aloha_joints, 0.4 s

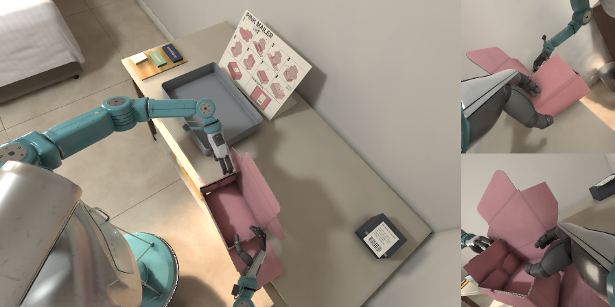R joints 2 20 10 102 97 -49 6, 488 -212 881, 19 97 -17, 98 -18 8, 47, tips 17 21 124, 21 79 125, 6 88 125. L joints 80 20 -68 58 116 -70 -72, 568 34 914, -3 -28 -96, 12 95 -28, 57, tips 15 -11 124, 21 -82 125, 4 -83 125. Torso joints 263. Base. Camera 304 -245 1767, 34 31 -89, 79 -60 9
[1.390, 0.353, -1.190, 1.016, 2.027, -1.228, -1.250, 0.59, 0.015, -0.011, 0.124, 0.021, -0.082, 0.125, 0.004, -0.083, 0.125, 0.043, 0.347, 0.183, 1.785, 1.690, -0.860, 0.105, 0.49, 0.017, 0.021, 0.124, 0.021, 0.079, 0.125, 0.006, 0.088, 0.125, 0.263, 0.000, 0.000, 0.000]

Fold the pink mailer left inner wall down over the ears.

[1.391, 0.351, -1.190, 1.013, 2.027, -1.229, -1.250, 0.59, 0.015, -0.011, 0.124, 0.021, -0.082, 0.125, 0.004, -0.084, 0.124, 0.059, 0.336, 0.181, 1.757, 1.704, -0.868, 0.062, 0.63, 0.016, 0.009, 0.124, 0.021, 0.085, 0.126, 0.005, 0.085, 0.126, 0.263, 0.000, 0.000, 0.000]
